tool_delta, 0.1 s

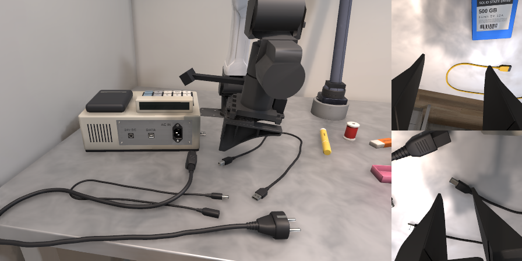R 60 243 461, -9 99 11, 15 -9 98, 37. L 646 189 320, -4 100 -4, 99 4 -15, 75. Camera 301, 1 43 90, 100 -2 0

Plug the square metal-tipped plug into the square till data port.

R492505504506497468500
